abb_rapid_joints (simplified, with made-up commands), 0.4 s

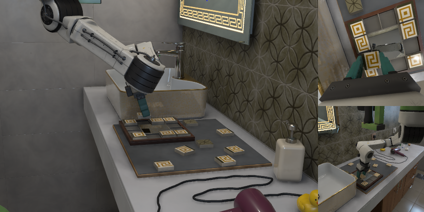R joints 49 67 -106 136 -135 96 87, 625 99 880, 30 -1 -95, -1 -100 0, 49. Torso joints 449. Base. Camera 422 -1474 1349, 16 95 -27, 99 -15 3
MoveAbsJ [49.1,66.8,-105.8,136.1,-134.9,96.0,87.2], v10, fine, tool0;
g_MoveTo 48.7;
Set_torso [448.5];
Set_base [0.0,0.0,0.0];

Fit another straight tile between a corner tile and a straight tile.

MoveAbsJ [46.6,66.2,-107.8,133.7,-136.5,92.4,83.2], v80, fine, tool0;
g_MoveTo 38.9;
